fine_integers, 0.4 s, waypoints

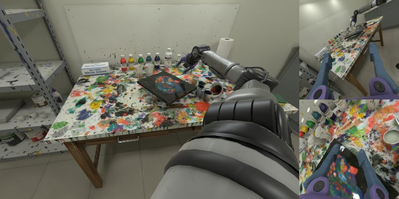R 401 -861 912, 58 -40 -71, -81 -14 -57, 50. L 535 43 993, -8 -99 -7, -98 10 -19, 100. Camera 91 -70 1281, 47 -64 -62, -81 -59 0
40075,-86147,91231,-19782,19667,-11267,4963,53492,4252,99339,10857,-14421,12540,10000

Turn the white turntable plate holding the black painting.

40957,-89169,89616,-18956,21917,-10123,4963,53470,4256,99366,10846,-14423,12540,10000
